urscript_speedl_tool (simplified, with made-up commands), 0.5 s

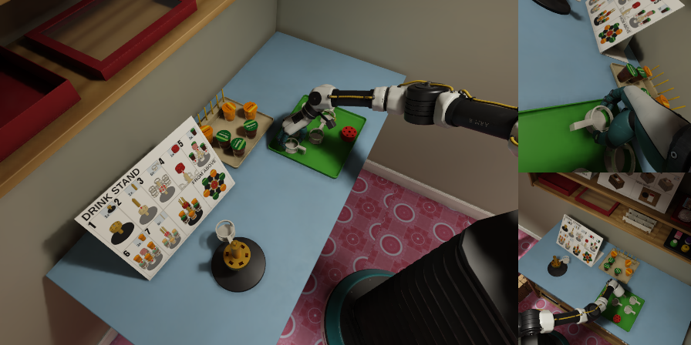R 131 905 710, 0 100 0, -96 0 -30, 49, tips 15 16 124, 24 80 125, 6 80 125, -10 40 62, -21 39 56. Base. Camera 1745, 0 84 54, 100 0 0

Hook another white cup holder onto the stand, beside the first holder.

speedl(in_tool([0.014, 0.023, -0.066, 0.01, -0.01, 0.11]), a=5)
rq_move(165)
set_thumb([0.000, 0.003, 0.000])
set_index([-0.001, -0.003, -0.001])
set_middle([0.000, -0.002, -0.001])
set_ring([0.000, 0.001, -0.006])
set_little([-0.001, 0.002, -0.008])
set_base([0.000, 0.000, 0.000])
